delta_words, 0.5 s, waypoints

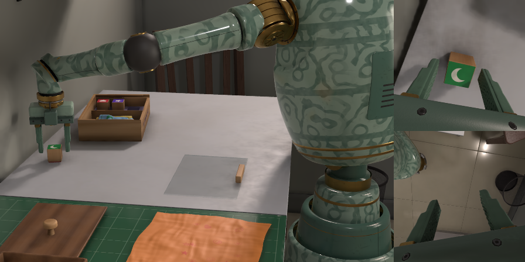R 430 501 2190, 0 100 0, -22 0 98, 58. L -380 613 1622, -1 100 2, 99 1 14, 58. Base. Camera 650, 0 33 94, 100 0 0

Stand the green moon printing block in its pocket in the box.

R right 0 tipaway 0 L right 0 tipaway 0 close 34 B500500500
